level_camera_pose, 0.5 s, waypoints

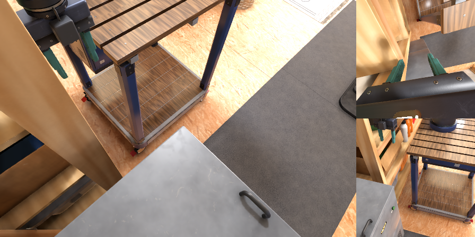R -178 357 307, 8 99 -7, 73 -1 68, 61. Camera 1278, 8 88 46, 100 -9 0
R456589327508599493573499568061

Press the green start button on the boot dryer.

R482598342487599490549516586001
